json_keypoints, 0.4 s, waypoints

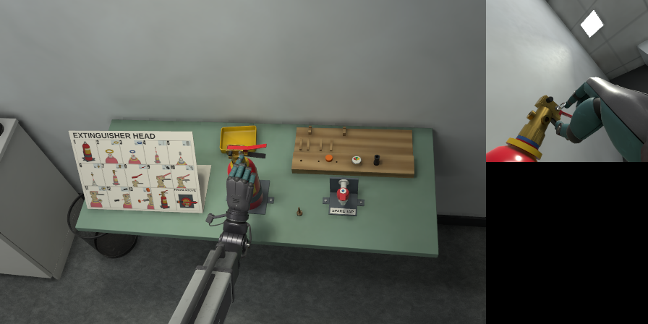R 702 81 292, 100 3 -1, 1 -2 100, 14, tips 15 24 122, 16 71 123, 6 36 87, -9 31 78, -18 32 70. Base. Camera -26 -353 1557, 48 28 -83, 29 -94 -15
{"arm": {"points": [581.8, 77.5, 293.0, 701.5, 81.0, 274.6, 701.9, 80.3, 308.9], "thumb": [15.4, 24.1, 122.3], "index": [15.5, 70.7, 122.9], "middle": [6.5, 36.2, 86.9], "ring": [-8.8, 31.4, 78.4], "little": [-18.3, 32.1, 70.0]}, "base": [0.0, 0.0, 0.000]}

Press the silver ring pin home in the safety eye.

{"arm": {"points": [580.9, 81.1, 294.8, 700.7, 84.5, 276.5, 701.1, 83.8, 310.6], "thumb": [15.6, 23.8, 122.3], "index": [15.0, 71.6, 122.9], "middle": [5.7, 36.0, 86.8], "ring": [-9.1, 31.5, 77.9], "little": [-17.9, 31.9, 70.0]}, "base": [0.2, 0.1, 0.000]}
